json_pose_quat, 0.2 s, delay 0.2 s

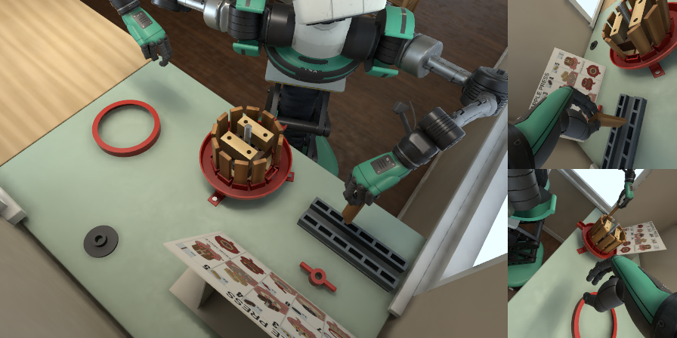R 271 -430 192, 0 0 -100, 51 86 0, 21, tips 15 28 124, 23 64 125, 6 65 126, -10 40 66, -22 39 60. L 603 130 201, 20 9 -98, -37 93 1, 7, tips 15 -35 124, 23 -58 125, 6 -57 125, -10 -40 58, -21 -39 53. Base. Camera 975 -90 895, -50 -3 -87, -16 99 6
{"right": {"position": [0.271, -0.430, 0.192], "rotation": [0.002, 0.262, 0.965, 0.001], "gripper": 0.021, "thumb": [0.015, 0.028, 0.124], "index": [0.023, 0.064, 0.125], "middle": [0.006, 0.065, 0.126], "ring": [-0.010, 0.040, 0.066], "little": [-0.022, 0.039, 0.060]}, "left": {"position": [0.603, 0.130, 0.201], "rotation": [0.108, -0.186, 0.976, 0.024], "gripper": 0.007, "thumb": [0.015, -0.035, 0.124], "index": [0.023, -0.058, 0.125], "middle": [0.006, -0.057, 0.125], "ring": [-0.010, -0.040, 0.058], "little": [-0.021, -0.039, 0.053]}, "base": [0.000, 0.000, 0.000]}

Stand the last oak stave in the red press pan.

{"right": {"thumb": [0.015, 0.029, 0.124], "index": [0.024, 0.065, 0.126], "little": [-0.021, 0.039, 0.060]}, "left": {"position": [0.554, 0.027, 0.213], "rotation": [0.107, 0.092, 0.990, -0.010], "gripper": 0.000, "thumb": [0.016, -0.050, 0.119], "index": [0.022, -0.050, 0.122], "middle": [0.005, -0.049, 0.122], "ring": [-0.010, -0.041, 0.057], "little": [-0.021, -0.040, 0.052]}}
